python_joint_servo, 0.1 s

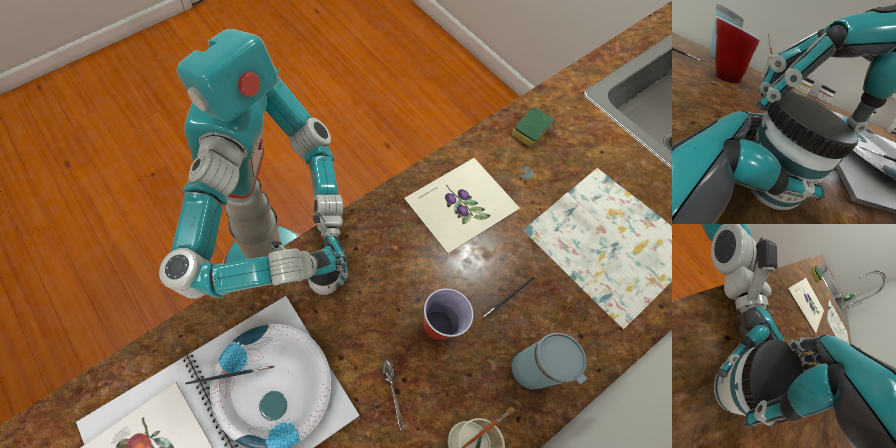R joints 137 96 -117 110 109 -72 -28, 299 -283 73, 1 1 -100, 73 68 1, 63, tips 9 -8 81, 13 71 82, 2 69 83, -9 67 81, -18 63 71. L joints 56 -17 -71 64 55 -15 70, 302 -286 34, -38 -91 -19, -92 39 -1, 63, tips 11 7 81, 14 -70 82, 3 -68 83, -8 -69 80, -19 -69 67. Torso joints 325. Camera 391 -631 1028, -7 43 -90, 99 17 0
right.servo_j([2.393, 1.667, -2.034, 1.914, 1.900, -1.252, -0.493])
right.gripper.move(0.063)
right.move_thumb(0.009, -0.008, 0.081)
right.move_index(0.013, 0.071, 0.082)
right.move_middle(0.002, 0.069, 0.083)
right.move_ring(-0.009, 0.067, 0.081)
right.move_little(-0.018, 0.063, 0.071)
left.servo_j([0.975, -0.302, -1.244, 1.116, 0.967, -0.270, 1.218])
left.gripper.move(0.063)
left.move_thumb(0.011, 0.007, 0.081)
left.move_index(0.014, -0.070, 0.082)
left.move_middle(0.003, -0.068, 0.083)
left.move_ring(-0.008, -0.069, 0.080)
left.move_little(-0.019, -0.069, 0.067)
torso.move(0.325)

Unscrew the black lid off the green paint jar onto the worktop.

right.servo_j([2.371, 1.627, -2.050, 1.846, 1.995, -1.279, -0.679])
right.gripper.move(0.053)
right.move_thumb(0.012, 0.044, 0.074)
right.move_index(0.012, 0.043, 0.084)
right.move_middle(0.003, 0.053, 0.083)
right.move_ring(-0.007, 0.058, 0.081)
left.servo_j([0.979, -0.306, -1.253, 1.106, 0.977, -0.267, 1.219])
left.gripper.move(0.050)
left.move_thumb(0.012, -0.041, 0.075)
left.move_index(0.013, -0.042, 0.084)
left.move_middle(0.003, -0.050, 0.083)
left.move_ring(-0.007, -0.058, 0.082)
